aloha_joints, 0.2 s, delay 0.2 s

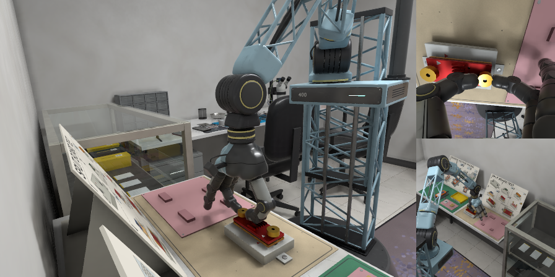R joints -27 55 -25 94 35 38 79, 765 123 38, 1 1 -100, -10 -99 -1, 19, tips 0 -23 157, 30 101 174, 0 19 159, -30 94 176. Torso joints 566. Camera 1173 480 357, -64 -73 -24, -74 67 -6
[-0.476, 0.966, -0.438, 1.641, 0.614, 0.666, 1.384, 0.13, 0.000, -0.023, 0.157, 0.030, 0.101, 0.174, 0.000, 0.019, 0.159, -0.030, 0.094, 0.176, 0.566]

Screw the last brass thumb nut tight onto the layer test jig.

[-0.580, 1.015, -0.591, 1.637, 0.789, 0.729, 1.976, 0.03, 0.000, -0.020, 0.155, 0.030, 0.097, 0.175, 0.000, 0.009, 0.155, -0.030, 0.094, 0.176, 0.566]
